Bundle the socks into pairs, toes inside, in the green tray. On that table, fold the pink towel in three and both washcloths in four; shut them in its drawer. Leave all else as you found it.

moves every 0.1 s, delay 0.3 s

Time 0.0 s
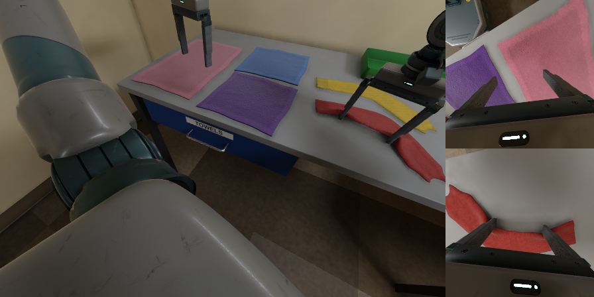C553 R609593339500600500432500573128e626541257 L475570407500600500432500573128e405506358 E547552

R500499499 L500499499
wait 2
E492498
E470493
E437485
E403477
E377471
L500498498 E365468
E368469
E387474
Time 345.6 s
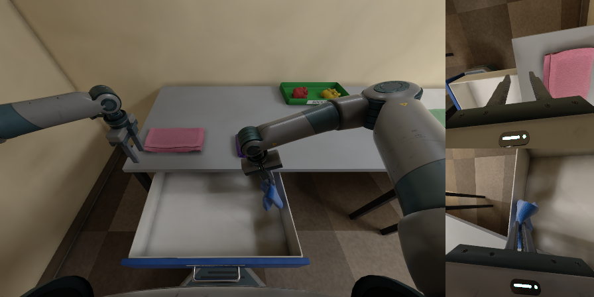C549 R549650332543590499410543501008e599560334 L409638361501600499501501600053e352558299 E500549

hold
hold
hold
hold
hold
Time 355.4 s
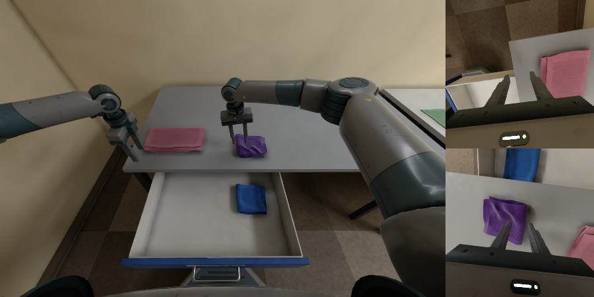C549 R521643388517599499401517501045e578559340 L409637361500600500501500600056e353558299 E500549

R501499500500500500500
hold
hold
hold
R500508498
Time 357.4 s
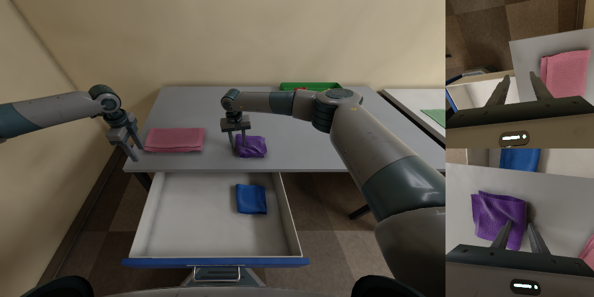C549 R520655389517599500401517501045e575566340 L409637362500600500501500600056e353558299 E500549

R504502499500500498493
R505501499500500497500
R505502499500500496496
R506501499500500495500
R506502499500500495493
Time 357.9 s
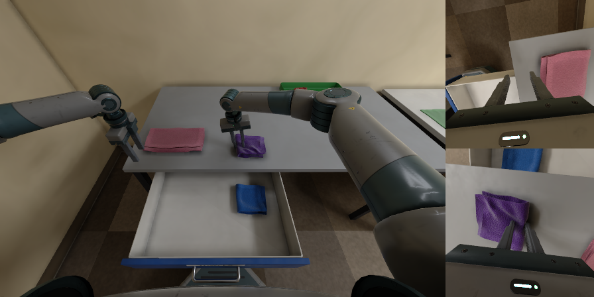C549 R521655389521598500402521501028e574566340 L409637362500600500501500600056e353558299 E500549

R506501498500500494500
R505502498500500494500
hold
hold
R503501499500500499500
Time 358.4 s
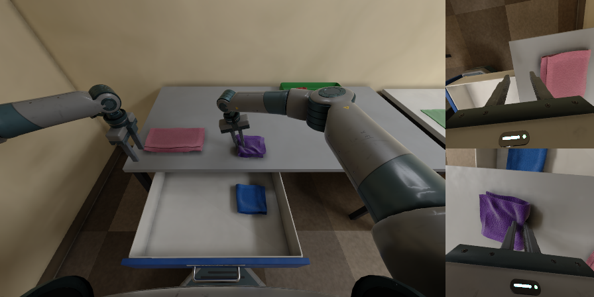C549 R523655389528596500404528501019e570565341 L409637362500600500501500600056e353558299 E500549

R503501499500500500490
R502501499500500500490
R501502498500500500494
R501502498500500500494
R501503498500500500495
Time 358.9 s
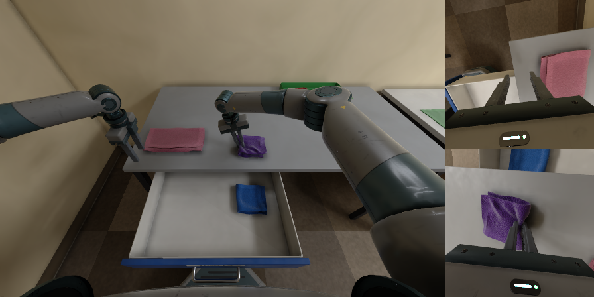C549 R523655389530595500405530501011e569565341 L409637362500600500501500600056e353558299 E500549

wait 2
R502495498
R503488498
R505481498
R506477499
R507475499
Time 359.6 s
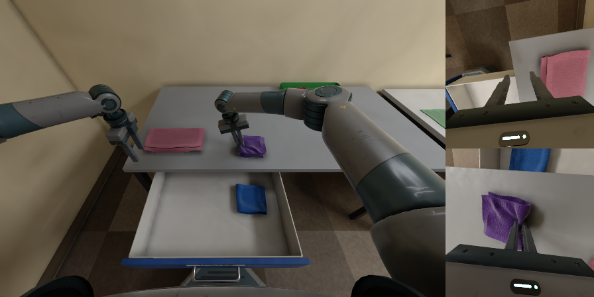C549 R524654389531595500405531501009e570564341 L409637362500600500501500600056e353558299 E500549

R508475499
R508476498
R509475499
R510475499
R512474498499500501500
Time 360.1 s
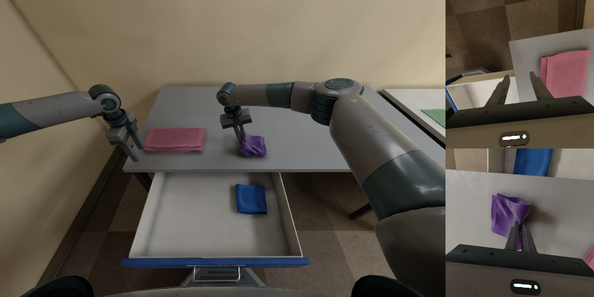C549 R526645389530595500405530501008e573558341 L409637361500600500501500600056e353558299 E500549

R513474498500500502500
R516474498500500502500
R517474497500500502500
R517474497
R515476496499500502500
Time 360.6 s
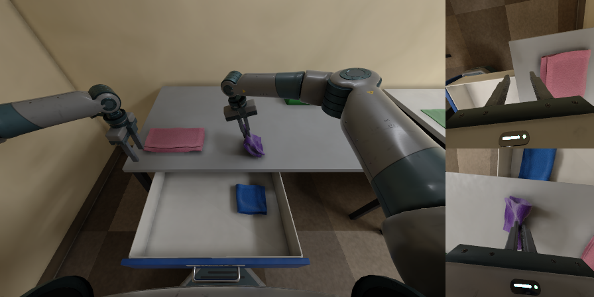C549 R530635388529596500404529501008e580552340 L409637361500600500501500600056e353558299 E500549

R514477497500500502500
R513479495
R512481493
R510483489
R509483486
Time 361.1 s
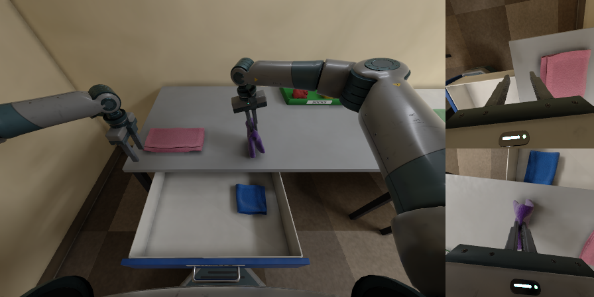C549 R536625388526596500404526501008e588546338 L409637361500600500501500600056e352558299 E500549

R508485483
R507487483
R505491487
hold
hold
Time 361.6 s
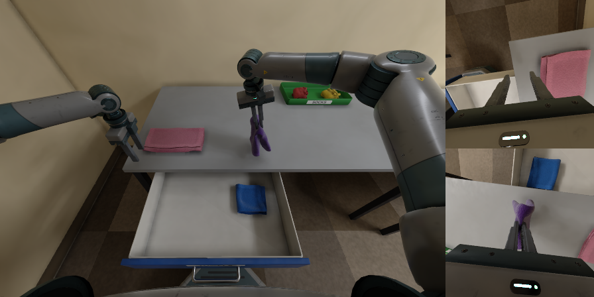C549 R540618383526597500403526501008e594542335 L409637361500600500501500600056e352558299 E500549

hold
hold
hold
hold
hold
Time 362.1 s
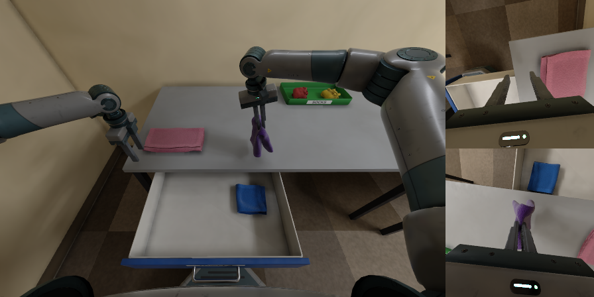C549 R541616380526597500403526501008e595542335 L409637361500600500501500600056e352558299 E500549

hold
hold
hold
hold
hold
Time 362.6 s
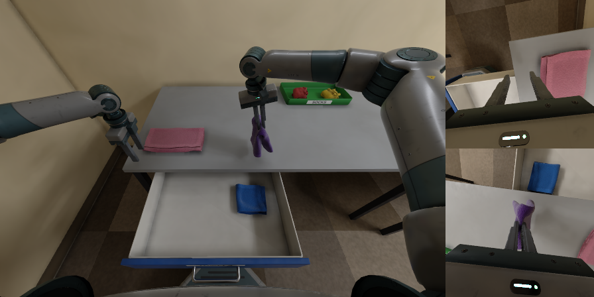C549 R541616380526597500403526501008e595542335 L409637361500600500501500600056e352558299 E500549

hold
hold
hold
hold
hold
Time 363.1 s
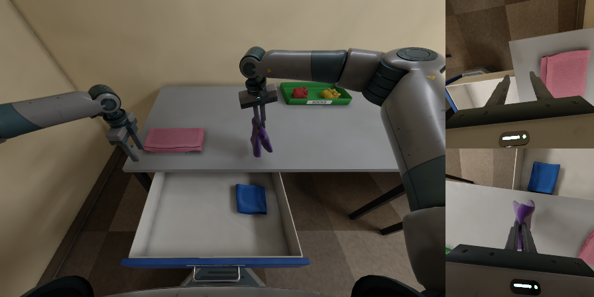C549 R541616380526597500403526501008e595542335 L409637361500600500501500600056e352558299 E500549

hold
hold
hold
R502499483
R503499468500500499500
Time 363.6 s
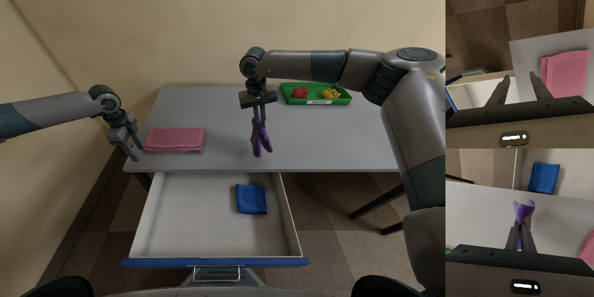C549 R541616380526597500403526501008e595542335 L409637361500600500501500600056e352558299 E500549

R504500456500500498500e514495494
R504500452500500497500
R504501453499500497500
R504502454499500497500
R504503455499500497500
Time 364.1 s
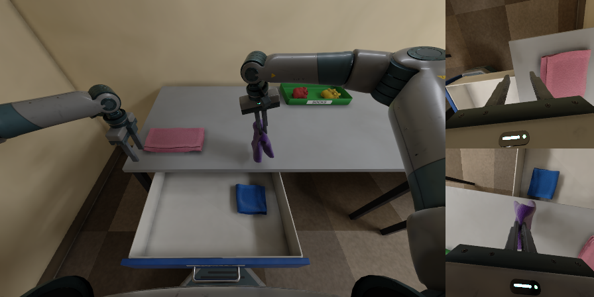C549 R541616369528596501404528501008e599540333 L409637361500600500501500600056e352558299 E500549

R504504456499501497500
R504504457499501497500
R505504458499500497500
R504505459499500496500
R504505460
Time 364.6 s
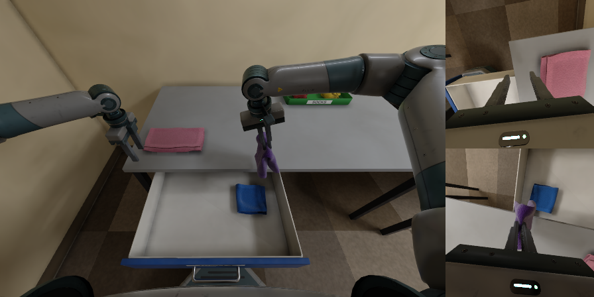C549 R542618350532595500405532501008e603540332 L409637362500600500501500600056e352558299 E500549

R504506461500500496500e496500502
R504506462500500497500e495498502
R504507463500500496500e488494504
R504508464499500496500e485489504
R504512464499500495500e482495507
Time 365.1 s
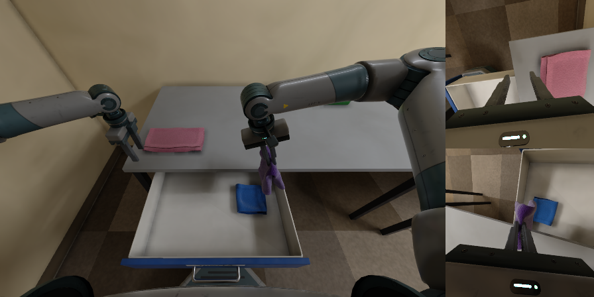C549 R544620334536593500407536501008e602540332 L409637362500600500501500600056e352557299 E500549

R504515465499501495500e482502507
R505518466500501495500e480513508
R505522467500500495500e481519509
R505525467500500495500e478524509
R504527468499500495500
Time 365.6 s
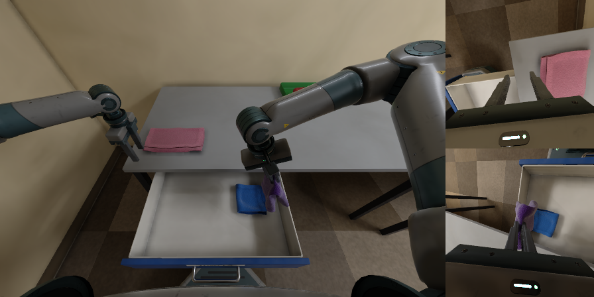C549 R545626319542591500409542501008e596539335 L409637362500600500501500600056e352558299 E500549

R504530468499500495500
R504531470500500495500
R504533470500500495500
R504534471500500495500
R504536472500500495500
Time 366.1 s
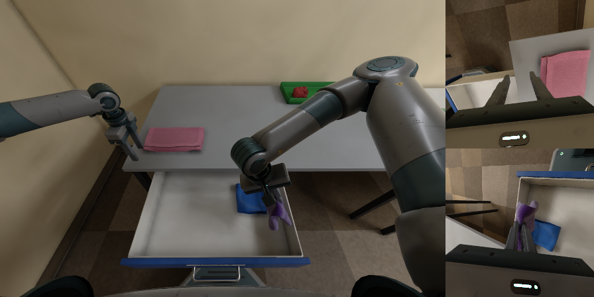C549 R546637306548588500412548501008e587550338 L409636362500600500501500600056e352557299 E500549

R504535475500500495500
R503525482
hold
hold
hold
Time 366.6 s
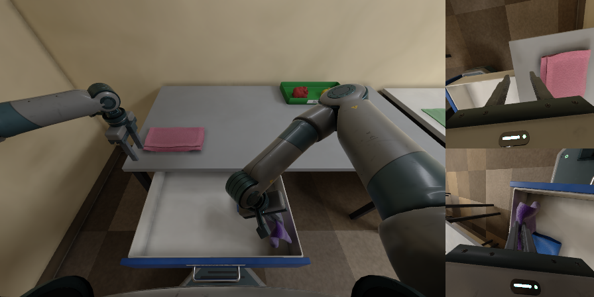C549 R547652295554584500416554501008e577566340 L409636362500600500501500600056e352557299 E500549

R502499499500500499500
hold
hold
hold
R501500499500500499500
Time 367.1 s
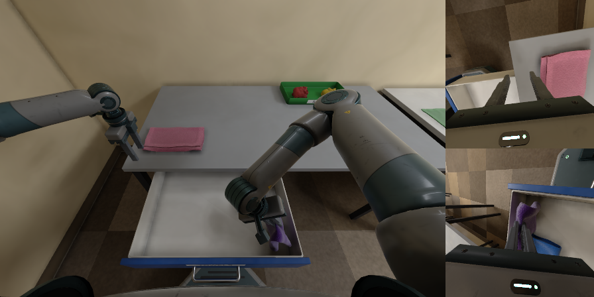C549 R548652295554584500416554501008e577567340 L409636362500600500501500600056e352557299 E500549

hold
hold
hold
hold
hold
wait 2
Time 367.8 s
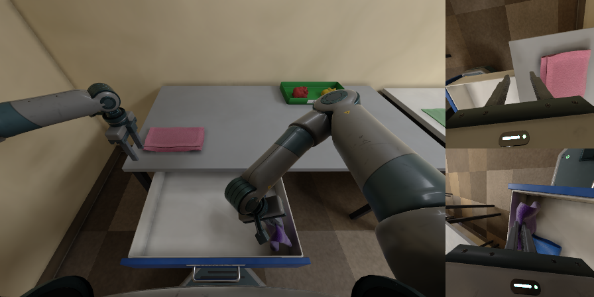C549 R548653295554584499416554501008e577568340 L409636362500600500501500600056e352557299 E500549

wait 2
R504505499
R507510499
R508515498
R507515498
R505514498
R502513498
R497511499500500499500
R492510498
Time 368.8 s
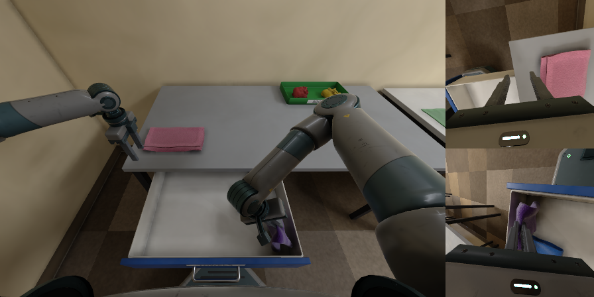C549 R550657294554584499416554501008e579572339 L409636362500600500501500600056e352557299 E500549

R486508498
R481508498500500498500e477507502
R478507499e472507501
R477508499e473507501
R478510499
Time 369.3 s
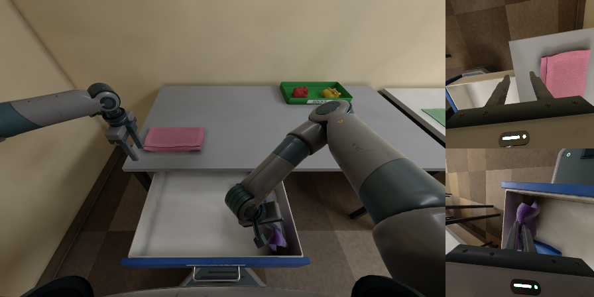C549 R547662294555584499416555501008e574576339 L409636362500600500501500600056e352557299 E500549

R480511499
R482511499
R483512498
R483513498
R484513498
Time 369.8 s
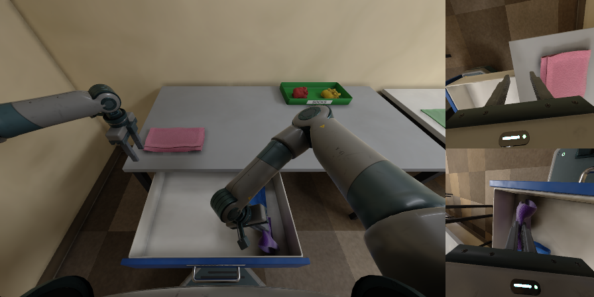C549 R537667294556583499417556501008e564580338 L409637362500600500501500600056e353557299 E500549

R489510499
hold
hold
hold
hold
